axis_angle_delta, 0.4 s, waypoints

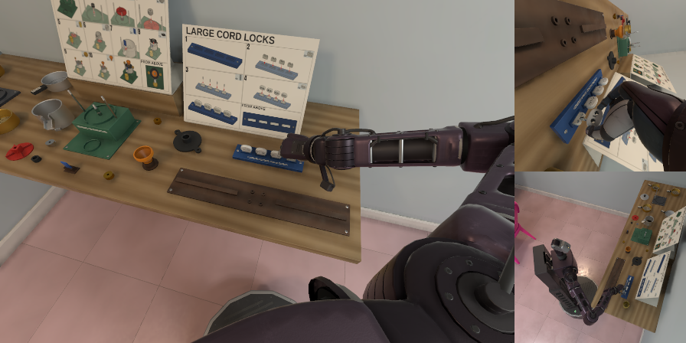R 454 -276 70, 49 -37 -79, 59 81 -1, 20, tips 13 16 105, 13 60 105, 6 36 57, -8 35 51, -18 34 46. Base. Head -22 54. Camera 118 -31 551, 54 -22 -81, -38 -93 0

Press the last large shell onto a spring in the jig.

position: 1.0 -0.6 -0.8; rotation: -0.59 -0.80 0.03 12.3; gripper: 0.4; thumb: -0.1 0.5 -0.1; index: 0.0 -0.5 -0.1; middle: 0.0 0.0 0.1; ring: 0.0 0.0 0.0; little: 0.0 0.0 0.0
base: 0.0 0.0 0.0
head: 0.6 -0.1
